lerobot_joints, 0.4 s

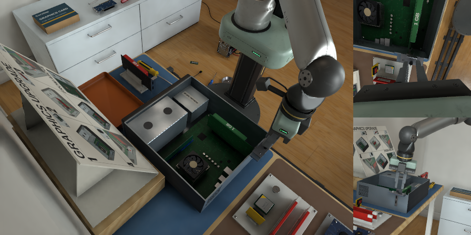R joints -21 45 34 76 -33 66 -46, 527 388 128, 9 -6 -99, -96 -27 -7, 18. Torso joints 470. Camera 961 449 693, -44 -39 -81, -71 70 5
{"j1.pos": -20.7, "j2.pos": 45.4, "j3.pos": 33.8, "j4.pos": 76.0, "j5.pos": -32.5, "j6.pos": 66.3, "j7.pos": -45.9, "grip.pos": 16, "t1.pos": 469.6}

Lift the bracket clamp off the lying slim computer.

{"j1.pos": -26.1, "j2.pos": 38.5, "j3.pos": 30.5, "j4.pos": 90.6, "j5.pos": -53.3, "j6.pos": 57.8, "j7.pos": -58.7, "grip.pos": 16, "t1.pos": 469.6}
